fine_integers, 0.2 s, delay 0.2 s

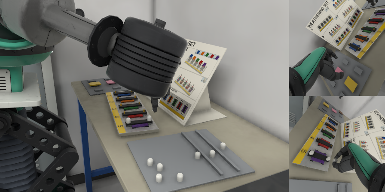R 417 -72 80, 1 -1 -100, 36 93 0, 2, tips 15 35 124, 16 59 125, 6 44 65, -10 42 58, -22 41 52. L 371 386 155, 0 0 -100, -86 50 0, 35, tips 15 -12 124, 15 -81 126, 7 -43 74, -10 -40 66, -21 -39 60. Base. Camera 65 -768 413, 39 85 -35, 91 -41 0
41744,-7152,7990,5666,30812,-93,190,1532,3482,12384,1582,5935,12541,641,4409,6509,-983,4230,5790,-2171,4126,5247,37119,38577,15534,-15640,27234,-14,3504,1490,-1219,12433,1542,-8119,12574,657,-4327,7393,-983,-4039,6581,-2144,-3893,5956,0,0,0

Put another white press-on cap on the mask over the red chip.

35931,846,7605,9600,29906,-86,34,1680,4520,12097,1744,4898,12253,642,4508,6277,-986,4323,5619,-2154,4174,5137,37089,38572,15516,-15640,27232,-13,3536,1508,-1183,12433,1546,-8124,12573,658,-4328,7403,-986,-3994,6522,-2124,-3889,5963,-8,-6,0
